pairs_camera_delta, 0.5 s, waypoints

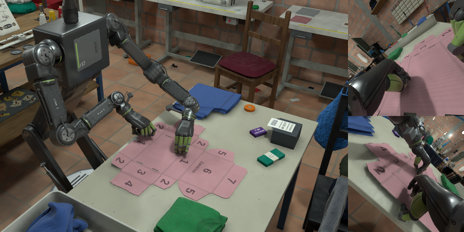R -137 96 1773, 11 86 49, 93 8 -35, 29, tips 17 17 108, 16 77 107, 6 44 74, -10 40 66, -21 39 60. L 19 153 1695, -14 98 16, 20 -13 97, 0, tips 15 -50 121, 20 -55 127, 4 -49 122, -12 -51 122, -27 -88 110. Base. Camera 1059, 2 -84 -54

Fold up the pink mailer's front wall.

R: position x=+23 y=-23 z=-31 rotation rx=-2.7 ry=+3.8 rz=-5.2 grip=-7 thumb thumb_x=-4 thumb_y=+6 thumb_z=-4 index index_x=+0 index_y=+0 index_z=+0 middle middle_x=+0 middle_y=+0 middle_z=+0 ring ring_x=+0 ring_y=+0 ring_z=-1 little little_x=+0 little_y=+0 little_z=+0 | L: position x=-7 y=+14 z=+17 rotation rx=+1.8 ry=-0.2 rz=+1.1 thumb thumb_x=+4 thumb_y=-19 thumb_z=-10 index index_x=-1 index_y=+20 index_z=-9 middle middle_x=+0 middle_y=+6 middle_z=-1 ring ring_x=+0 ring_y=-1 ring_z=+0 little little_x=+0 little_y=-1 little_z=+0 | base forward=+0 left=+0 turn_left=+0.0
